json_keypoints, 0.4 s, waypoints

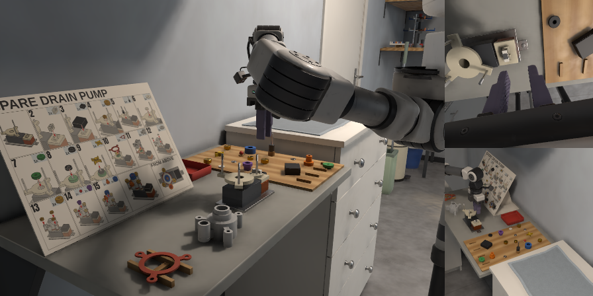R 577 -87 150, 1 0 -100, -25 -97 0, 27. Base. Camera 419 858 363, 26 -93 -26, -96 -27 1
{"arm": {"points": [576.7, -87.7, 270.4, 583.2, -64.8, 150.5, 571.5, -110.1, 150.3]}, "base": [0.0, 0.0, 0.000]}

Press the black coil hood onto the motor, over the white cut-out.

{"arm": {"points": [524.2, -210.3, 214.5, 520.8, -169.3, 94.5, 527.8, -250.9, 94.4]}}
